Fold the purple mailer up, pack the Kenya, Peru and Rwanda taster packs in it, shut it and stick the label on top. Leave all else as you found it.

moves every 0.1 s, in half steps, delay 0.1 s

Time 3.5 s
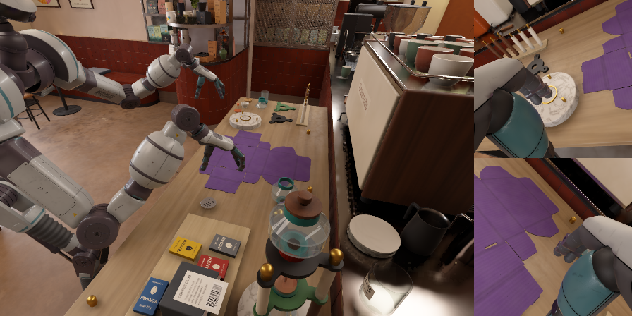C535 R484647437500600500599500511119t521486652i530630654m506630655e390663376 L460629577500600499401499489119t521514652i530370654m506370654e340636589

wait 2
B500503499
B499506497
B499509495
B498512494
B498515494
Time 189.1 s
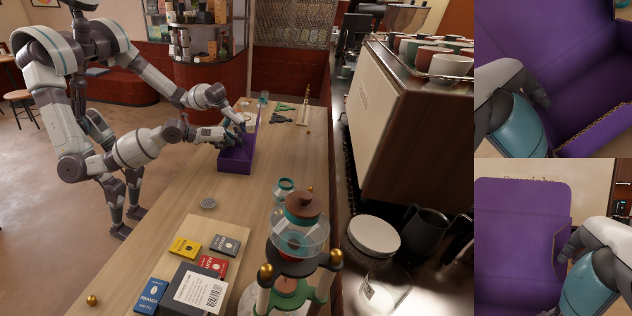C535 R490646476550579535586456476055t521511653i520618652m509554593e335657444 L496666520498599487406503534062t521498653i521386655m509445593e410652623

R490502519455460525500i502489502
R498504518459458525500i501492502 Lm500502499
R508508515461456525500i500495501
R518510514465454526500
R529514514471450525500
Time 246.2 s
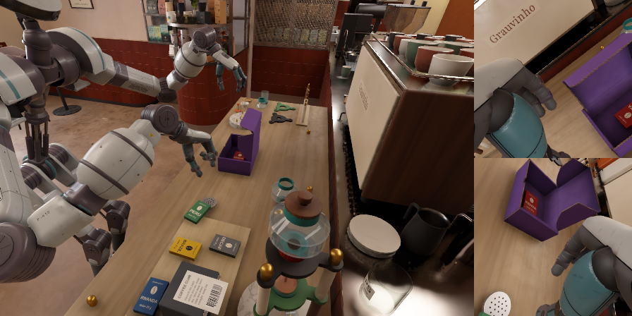C535 R472635420528594480558501581029t521523653i522591655m509554593e380622324 L491603536508600498408508539068t522486653i530398654m506398655e395627595

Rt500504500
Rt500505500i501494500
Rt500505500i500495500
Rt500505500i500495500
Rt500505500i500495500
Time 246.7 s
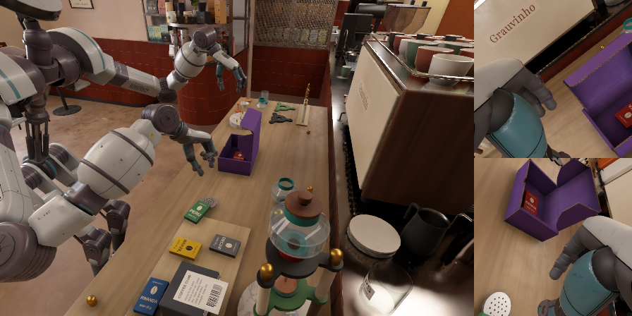C535 R472635420528594480558501581018t521530654i523582655m509554593e380622324 L491603536508600498408508539068t522486653i530398654m506398655e395627595

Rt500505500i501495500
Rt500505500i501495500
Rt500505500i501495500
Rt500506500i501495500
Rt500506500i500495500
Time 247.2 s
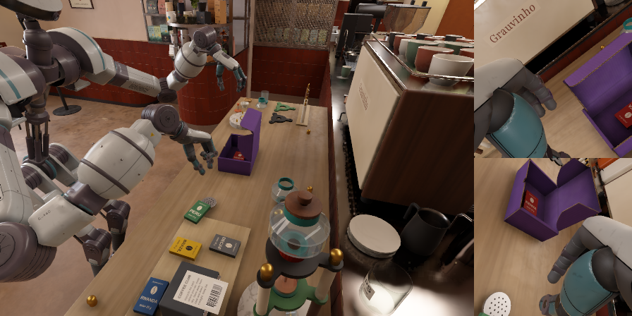C535 R472635420528594480558501581007t522537654i524575655m509554593e380622324 L491603536508600498408508539068t522486653i530398654m506398655e395627595

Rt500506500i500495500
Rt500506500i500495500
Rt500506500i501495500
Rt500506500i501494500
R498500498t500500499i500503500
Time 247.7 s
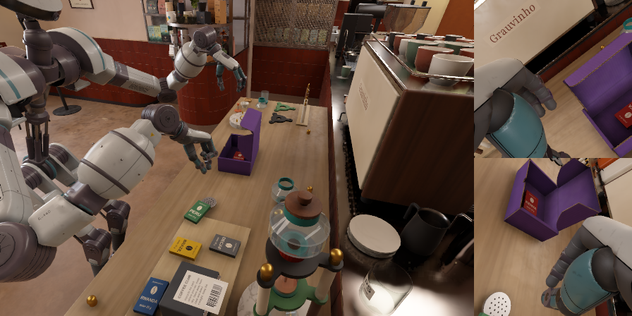C535 R472635420528594480558501581000t522546654i525568656m509554593e380622324 L491603536508600498408508539068t522486653i530398654m506398655e395627595

R492508487500496500500t500495499i499508499
R485518472500494500500t499490499i498512499
R479526459500492500500t499488500i498513500
R475528455500492500500t500488500i499512500
R473528454500490500500t500488500i498512500
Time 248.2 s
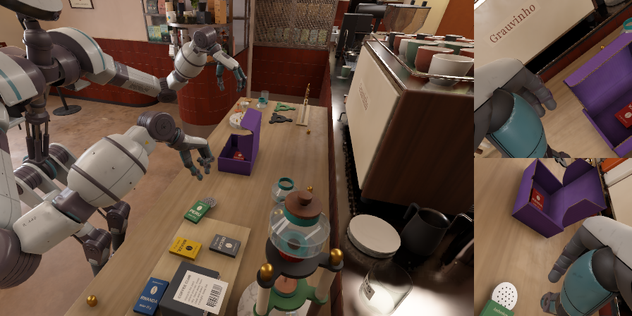C535 R468640413529594481554501584013t521535653i523581655m509555593e371621317 L491603536508600498408508539068t522486653i530398654m506398655e395627595

R475528457500490500500t500488501i498511500
R477526459502490500500t500488500i498511500
R480524465502492500500t500488500i499511500
R489516478t501488500i500512500
R495506491t500488500i500512500
